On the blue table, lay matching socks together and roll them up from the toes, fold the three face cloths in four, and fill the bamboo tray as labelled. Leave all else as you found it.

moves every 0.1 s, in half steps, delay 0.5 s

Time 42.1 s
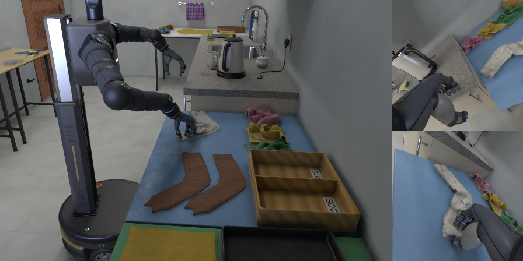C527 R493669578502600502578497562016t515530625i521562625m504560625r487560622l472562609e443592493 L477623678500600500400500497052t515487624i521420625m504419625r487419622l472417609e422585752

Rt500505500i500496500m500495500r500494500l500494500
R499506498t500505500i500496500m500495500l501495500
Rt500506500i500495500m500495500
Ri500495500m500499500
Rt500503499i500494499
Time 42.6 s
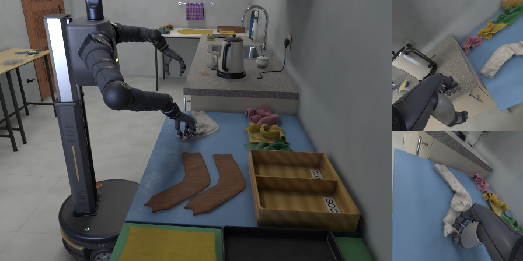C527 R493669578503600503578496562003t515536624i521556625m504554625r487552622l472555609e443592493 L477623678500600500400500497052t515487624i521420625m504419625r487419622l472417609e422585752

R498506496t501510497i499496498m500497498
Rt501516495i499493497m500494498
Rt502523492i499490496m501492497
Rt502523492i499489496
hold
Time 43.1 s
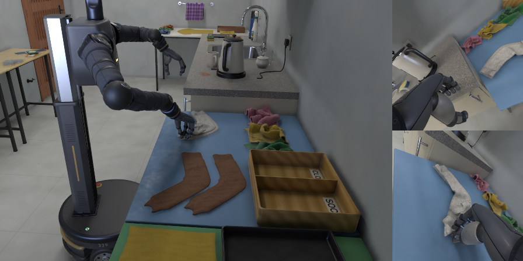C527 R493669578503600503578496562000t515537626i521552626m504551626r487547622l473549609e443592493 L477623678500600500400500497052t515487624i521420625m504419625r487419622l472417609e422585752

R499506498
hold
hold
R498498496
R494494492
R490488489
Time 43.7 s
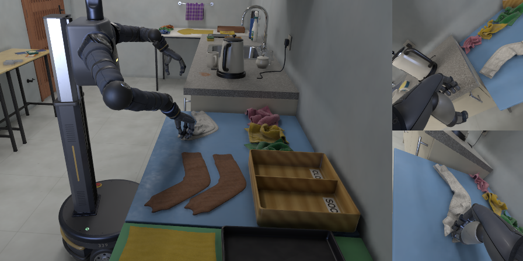C527 R493669578503600503578496562000t515539626i521552626m504550626r487547622l473549609e443592493 L477623678500600500400500497052t515487624i521420625m504419625r487419622l472417609e422585752

R488480486
R486480482498498501500
R486484482497494504500
R486488480495490507500
R485492479495490507500 L500500500
R486494482496492505500
R491496487497494504500
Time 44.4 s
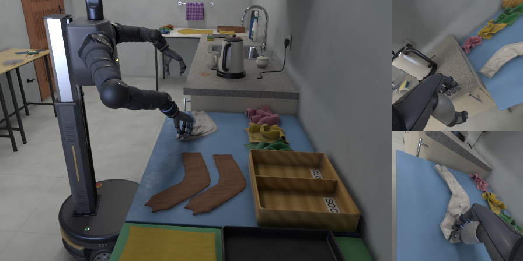C527 R491665575502600502578497562000t515539626i521552626m504550626r487547622l473549609e439588490 L477623678500600500400500497052t515487624i521420625m504419625r487419622l472417609e422585752

R495498491496496502500
R498502496498498501500
R500502500
hold
hold
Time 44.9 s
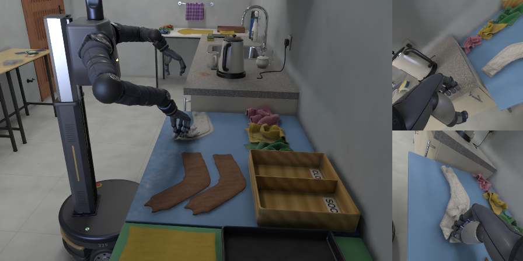C527 R487663570497600498573503568000t515539626i521552626m504550626r487547622l473549609e436584488 L477623678500600500400500497052t515487624i521420625m504419625r487419622l472417609e422585752

R504494503497500504500
R506486508492498506500
R512480514488496511500
R516474519485494514500
R520474521484494517500
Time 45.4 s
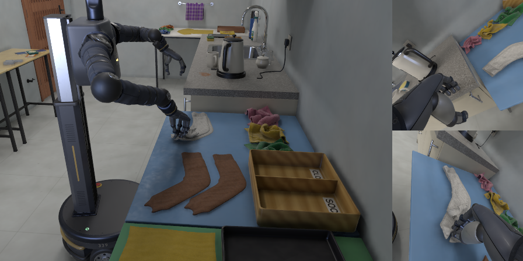C527 R487663569497600497572504569000t515539626i521552626m504550626r487547622l473549609e436583488 L477623678500600500400500497052t515487624i521420625m504419625r487419622l472417609e422584752

R520478521482496518500
R522482525482498518500
R524484526483498515500
R527486527483500515500
R528490528483500515500
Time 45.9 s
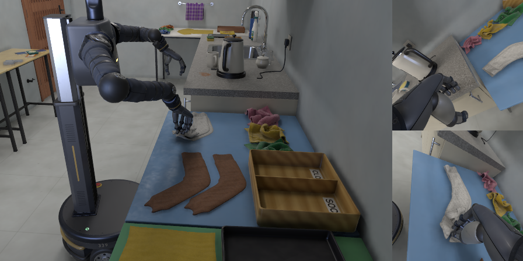C527 R490657573486598486568520570000t515539625i521552626m504550626r487547622l473549609e446585492 L477623678500600500400500497052t515487624i521420625m504419625r487419622l472417609e422585752

R526494529483500515500e560496555
R526496529483500515500
R528500528483500515500
R525506528485500514500
R525510528485500514500
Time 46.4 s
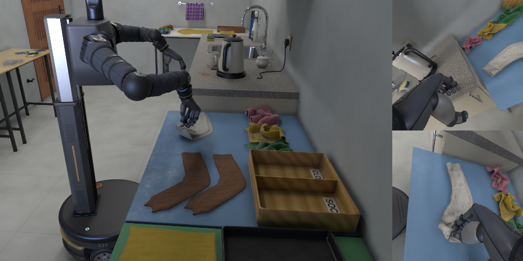C527 R496653579472591470563541566000t515539625i521552626m504550626r487547622l473549609e462587505 L477623678500600500400500497052t515487624i521420625m504419625r487419622l472417609e422585752

R525514528485500514500
R525514528485500514500
R524516526486500512500
R523520522486500512500
R520524521488500511500
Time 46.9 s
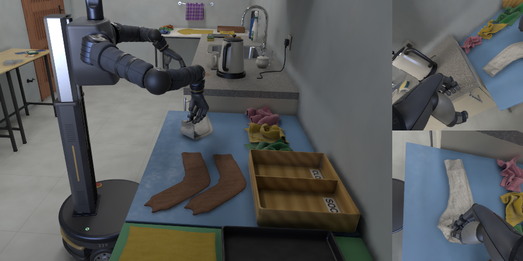C527 R502653586459580457555560558000t515540625i521552626m504550626r487547622l473549609e476587521 L477623678500600500400500497052t515487624i521420625m504419625r487419622l472417609e422584752

R515522517491500509500
R511518512492500506500
R505510506i499488495
hold
hold
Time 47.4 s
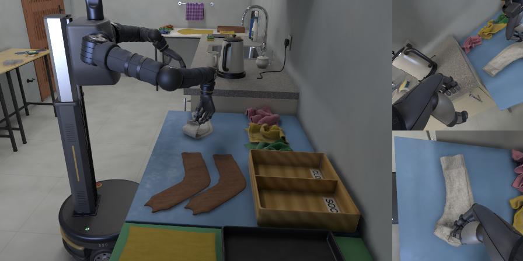C527 R508658593449568447547573549000t515540625i521552626m504550626r487547622l473549609e483590539 L477623678500600500400500497052t515487624i521420625m504419625r487419622l472417609e422584752

hold
hold
R504502503502498499500
R507504505502496499500
R509508509504494498500
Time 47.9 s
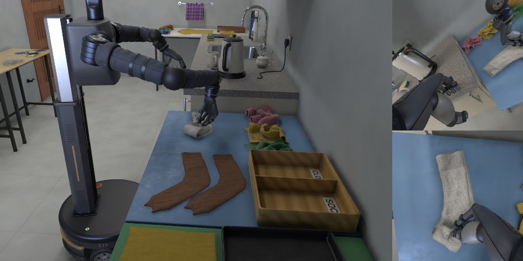C527 R510660594447564444545577546000t515540625i522552626m504550627r487547622l473549609e484591544 L477623678500600500400500497052t515487624i521420625m504419625r487419622l472417609e422584752

R509510509505494497500
R506512508506496495500
R504514507508496494500
R502512504508496494500
R501510502506498495500
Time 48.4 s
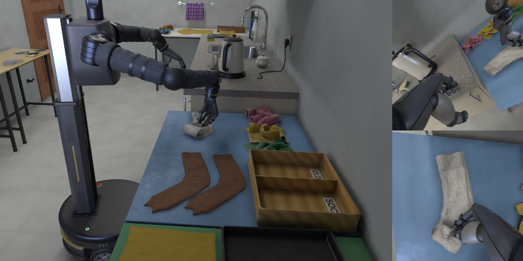C527 R511661595449566444544575549000t515540625i522552626m504550627r487547622l473549609e484592545 L477623678500600500400500497052t515487624i521420625m504419625r487419622l472417609e422584752

R500506500
hold
hold
hold
R500498500t502521492
